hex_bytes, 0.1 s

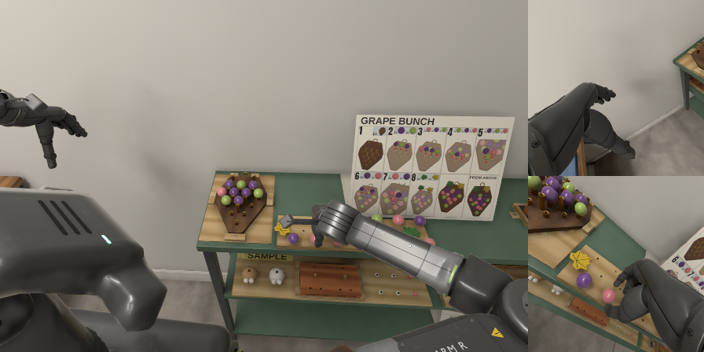R 127 661 453, 0 100 0, 5 0 100, 23, tips 15 21 125, 15 73 125, 6 44 74, -10 40 66, -21 39 60. L -478 424 548, 0 100 0, -11 0 -99, 96, tips 15 12 123, 21 -106 124, 4 -106 125, -13 -107 122, -28 -104 102. Base. Camera 714, -2 70 72, 100 2 0

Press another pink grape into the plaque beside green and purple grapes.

7FE80181A800800800DD57FF84C8008017BA8008008008008008008008008008008017FC802800800800000800800800800800800800800800800800800800800800800800800
